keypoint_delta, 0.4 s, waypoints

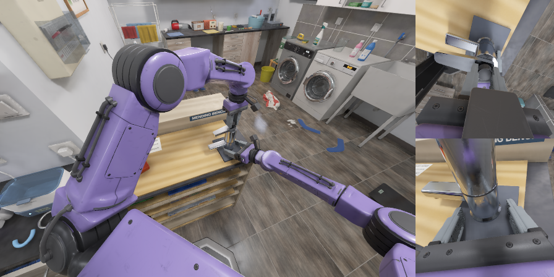R 128 569 454, -63 39 67, 73 0 69, 78. L 112 416 471, 0 100 -1, 86 0 51, 25. Base. Head 26 48. Camera 610, 0 74 67, 100 0 0

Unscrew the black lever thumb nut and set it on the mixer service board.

R499513501503508497502507498 L501498503463500519534500485 B500500500
